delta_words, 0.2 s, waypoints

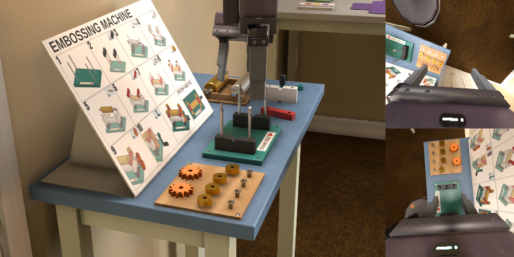R 79 336 1050, -15 91 -39, -94 -1 35, 55. L 82 242 755, 0 100 0, -6 0 -100, 110. Base. Camera 484, -1 39 92, 100 2 0

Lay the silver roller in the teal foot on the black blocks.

R right 6 down 8 away 51 tipaway 4 tipright 2 close 6 L away 1 tipaway 0
